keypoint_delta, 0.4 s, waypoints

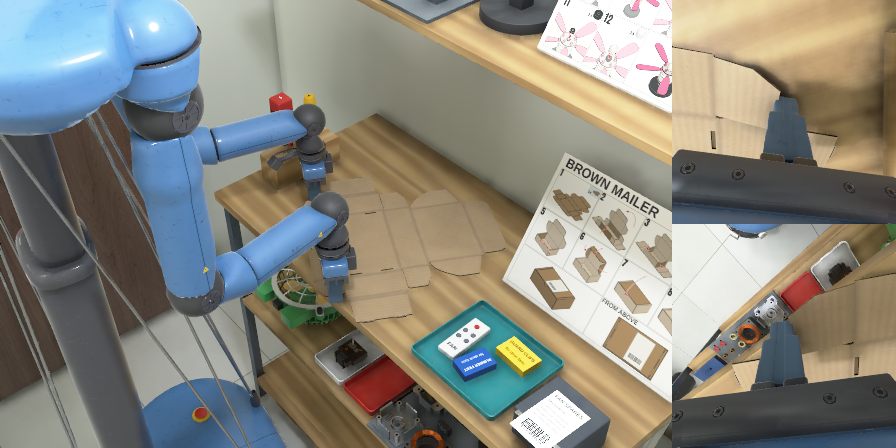R -63 1264 1232, 0 100 -4, -14 4 99, 0. L -112 1262 1560, 0 100 5, -15 -5 99, 0. Base. Camera 1282, -3 65 76, 100 5 0

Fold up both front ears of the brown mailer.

R500470528500500504500500504 L500470471499500502501500494 B500499500
